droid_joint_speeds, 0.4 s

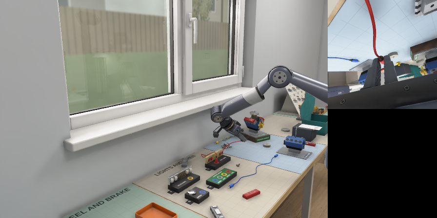R joints -20 75 45 -29 96 -35, 570 72 841, -33 -64 -69, 88 -47 2, 10. Torso joints 514. Base. Camera -47 1392 1327, 65 -73 -22, -75 -66 -2

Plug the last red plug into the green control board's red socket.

[-0.14, -0.90, 0.76, 0.46, -0.61, 0.82, 1.00, 0.000, 0.000, 0.000, 0.000]
